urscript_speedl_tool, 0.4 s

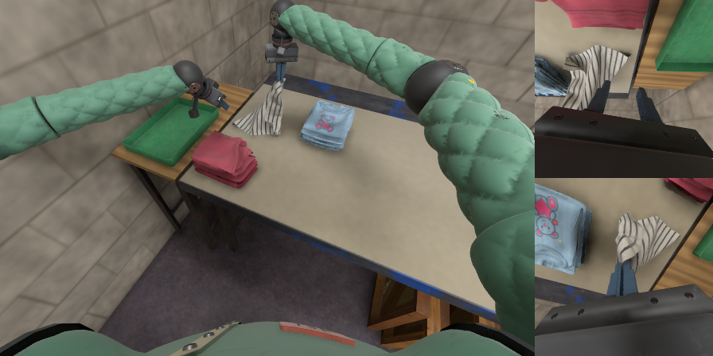R 49 475 848, -1 100 -2, -99 -2 -15, 2. L -175 518 752, 25 80 55, -83 -12 55, 46. Base. Head 0 52. Camera 1521, 0 79 61, 100 0 0

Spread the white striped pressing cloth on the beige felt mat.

speedl(in_tool([0.024, 0.039, -0.165, 0.03, -0.04, 0.19]), a=5) # right
rq_move(245) # right
speedl(in_tool([0.025, -0.029, -0.087, -0.03, -0.18, -0.09]), a=5) # left
rq_move(148) # left
set_base([0.000, 0.000, 0.000])
set_head([0.00, 0.00])
